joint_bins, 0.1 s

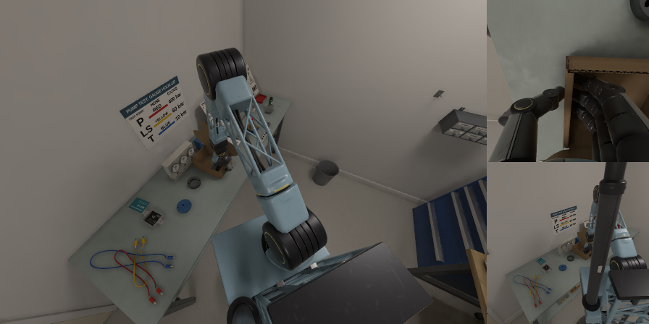R joints -8 51 -1 113 -6 14 -26, 651 59 61, 5 -3 -100, 78 63 1, 3, tips 0 -15 175, 30 11 177, 0 11 178, -30 12 178. Torso joints 694. Base. Camera 9 176 987, 56 -23 -80, -38 -93 0

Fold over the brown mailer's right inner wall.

134 125 133 133 128 121 125 0 128 128 128 128 128 128 128 128 128 128 128 128 128 128 128 128
